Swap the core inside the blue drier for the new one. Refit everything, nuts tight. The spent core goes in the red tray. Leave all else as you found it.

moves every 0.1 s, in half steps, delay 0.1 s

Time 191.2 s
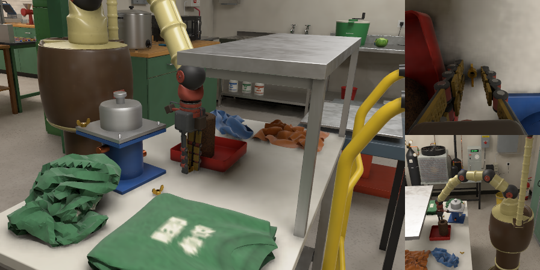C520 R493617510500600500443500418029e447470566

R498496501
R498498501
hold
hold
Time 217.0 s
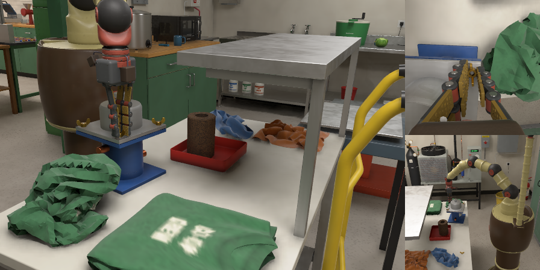C520 R449577475500600500440500420014e417447555

R498500504500602500500
R498500504500602500500
R499500505500604500500
R499500505498598501525
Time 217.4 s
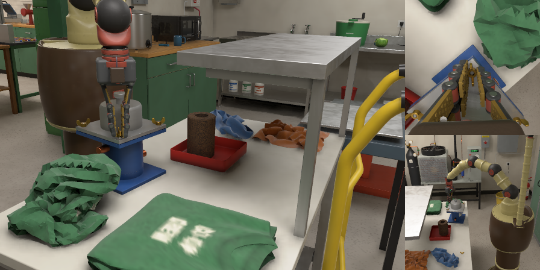C520 R449577475500600500402500481014e417447555

R499500505498562501500
R499500505500524500500
hold
R500500504500502500500
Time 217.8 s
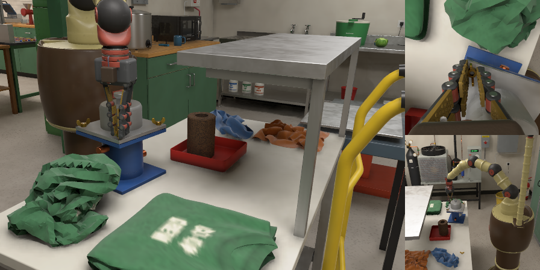C520 R449577475500600500403500526014e417447556

hold
R499494503
hold
R501494506
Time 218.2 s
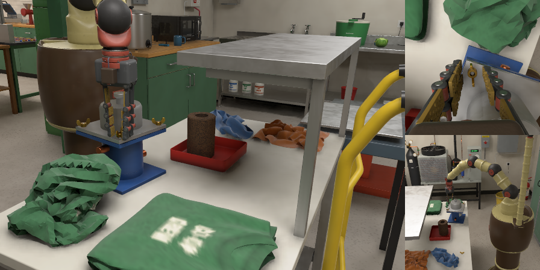C520 R449578475500600500404500527038e417447556

R516484519
R533472532
R541474527
R543488510
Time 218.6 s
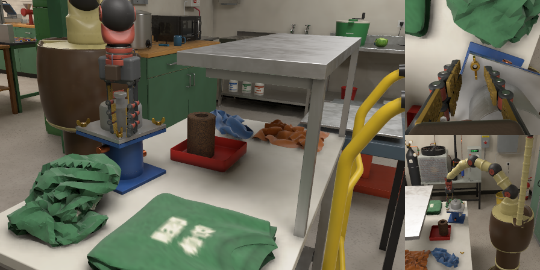C520 R452575478500600500404500527039e418444558

R539498475
R533498453
R506494455
R478488474
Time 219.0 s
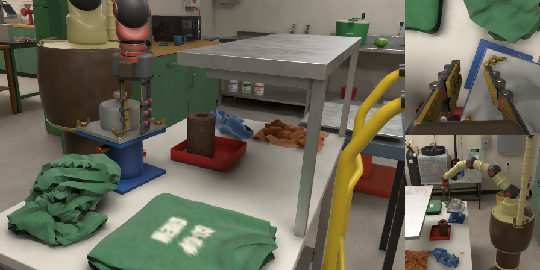C520 R460574475500600500404500527039e422449556

R456470489
R447460501
R455486510
R476526523
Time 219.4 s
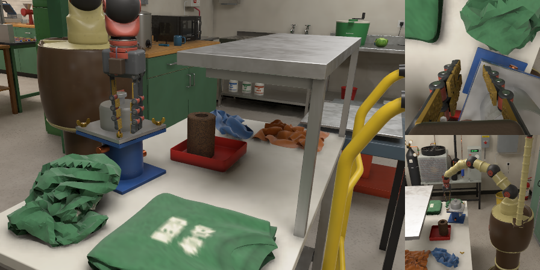C520 R455571470500600500404500527038e418446555

R504532542
R523512551
R535494540
R538494517
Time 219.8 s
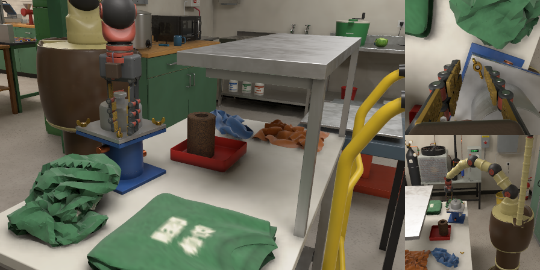C520 R452575477500600500404500527039e418444558

R538494478
R534496452
R508494454
R477488472
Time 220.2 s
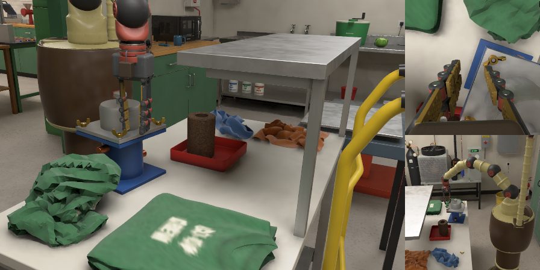C520 R460574475500600500404500527039e422449556

R454470490
R447462501
R458488511
R476524523
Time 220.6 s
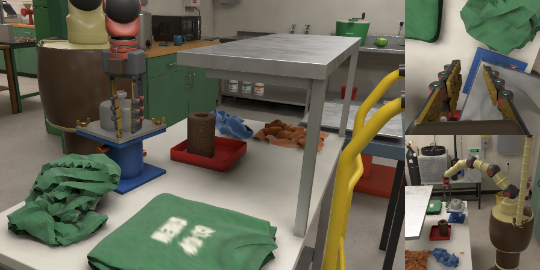C520 R453570470500600500404500527039e418446555

R503532540
R522512552
R535494540
R539492514
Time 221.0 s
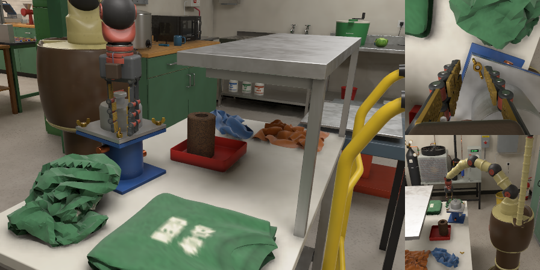C520 R452575477500600500404500527039e418444558

R538494478
R533496453
R508494454
R478488471
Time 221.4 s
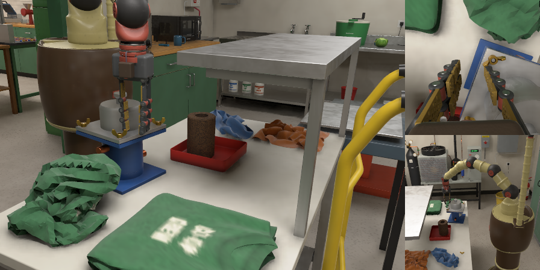C520 R460574475500600500404500527039e422449556

R454470490
R447462501
R456486512
R474524520
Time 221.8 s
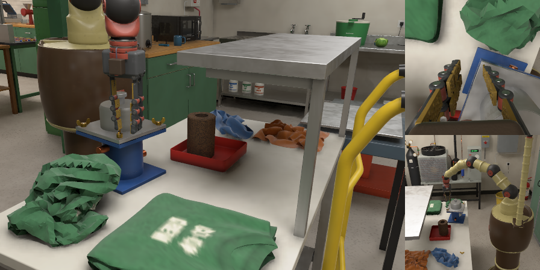C520 R453570470500600500404500527039e418446555

R490532515
hold
hold
hold
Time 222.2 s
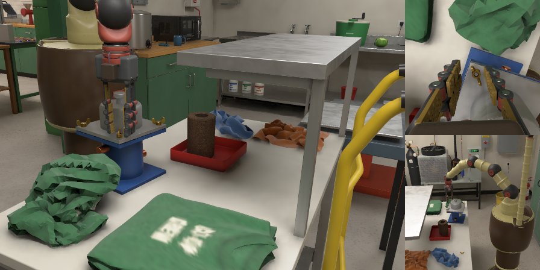C520 R450575473500600500404500527039e417447555

R498494504
hold
R506496515
R517496541
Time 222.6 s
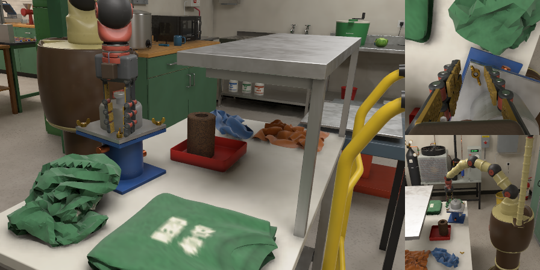C520 R450575473500600500404500527039e417447555

R530496547
R539494530
R541496494
R538498462
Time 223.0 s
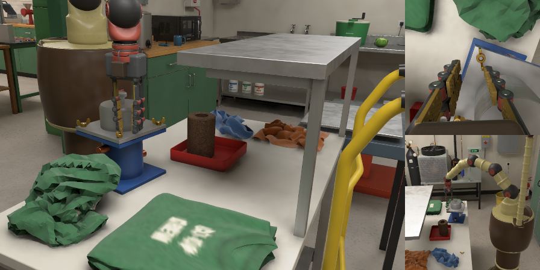C520 R455574479500600500404500527039e420444559

R523496452
R492492463
R466480481
R448462494
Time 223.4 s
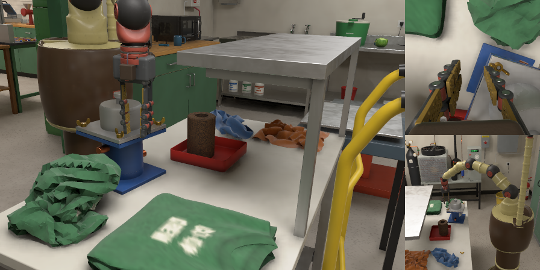C520 R459575472499600501404499527039e422451555

R449470504
R465508516
R492534533
R515524549
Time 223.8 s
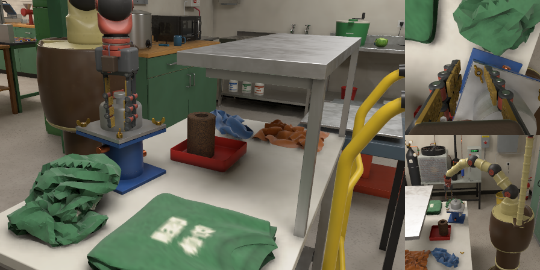C520 R450571472501600500404501527039e417446555

R530502547
R538492529
R537492497
R539496463
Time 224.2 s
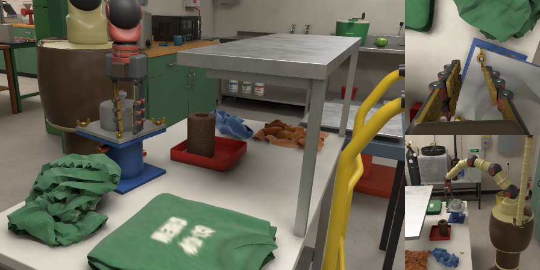C520 R455575479500600500404500527039e420444559

R523494452
R494492462
R464480479
R448462494
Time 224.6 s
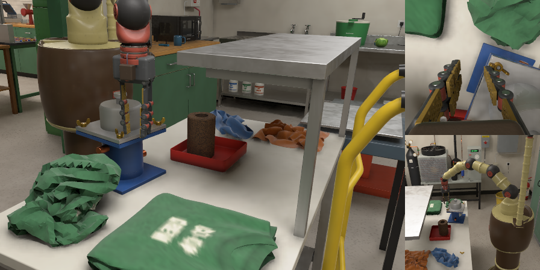C520 R459575472500600501404499527039e422451555

R449470504
R465508516
R489532529
R511524538
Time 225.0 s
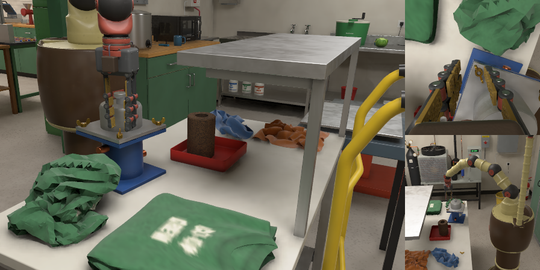C520 R450572472501600500404501527039e417446555

R524502537
R524492530
R504492511
R471494487
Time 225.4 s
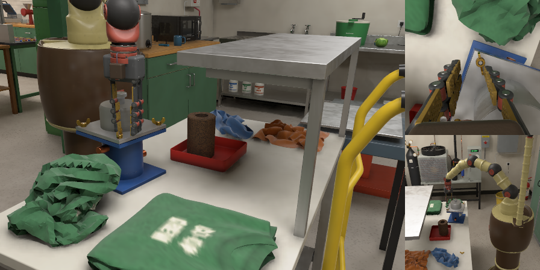C520 R454575478500600500404500527039e419444558

R459502478500500500488
R474514487
R494516501
R501508506500500500500
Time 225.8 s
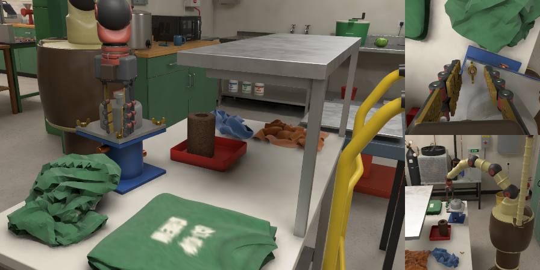C520 R449576475500600500404500527039e417446556

hold
hold
R498496504500500500474
hold
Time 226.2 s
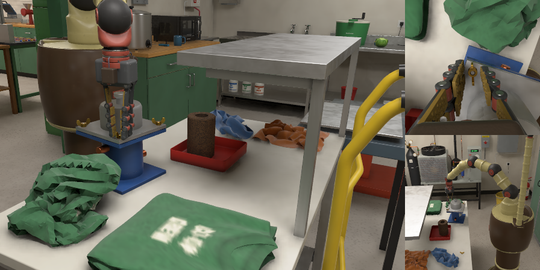C520 R449578475500600500404500527027e417447556

hold
hold
hold
hold
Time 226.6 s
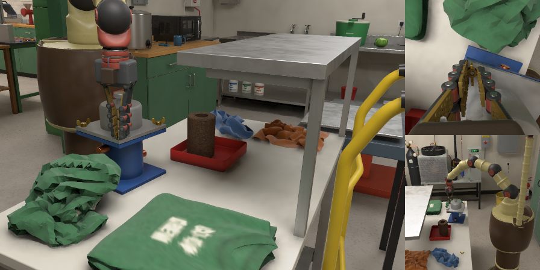C520 R449578475500600500404500527014e417447555

R499496503500522500500
R499496503500560500500
R499496503498588501500
R499496503498598501500
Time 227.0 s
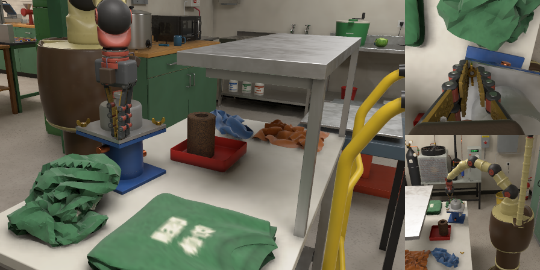C520 R449578475500600501410500545013e417447555

R499496503498600501500
R499496503500600500500
R499496503500600500500
R499496503498600501500
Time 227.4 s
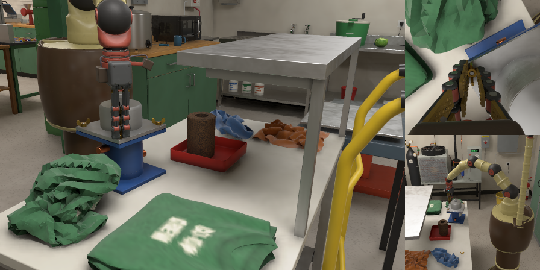C520 R449578475500600500461500592013e417447555

R499494503498600501500
R499494503498600501500
R499494503498580501500
R499494503500542500500
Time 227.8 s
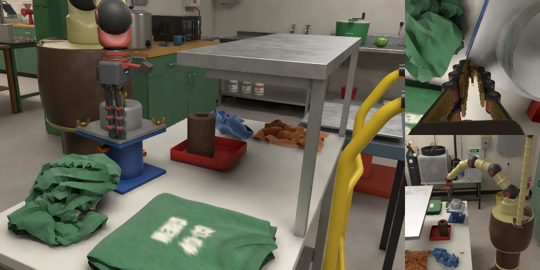C520 R449578475500600500523500597013e417447556

R499494503500512500500
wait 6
R499494503500500500515
hold
hold
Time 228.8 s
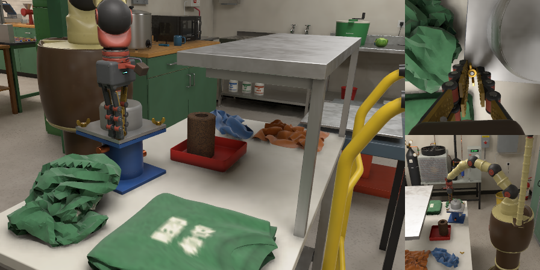C520 R449578475500600500548500588013e417447556

hold
hold
hold
R500496504
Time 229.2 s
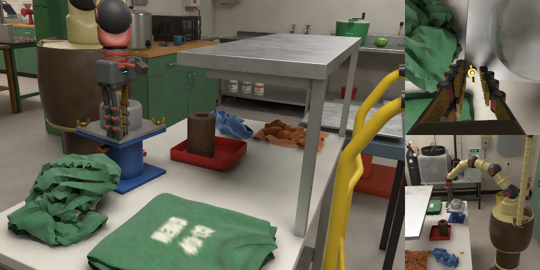C520 R449577475500600500548500588028e417447556

hold
R500480504
R499450505500496500500
R503416512498480501500
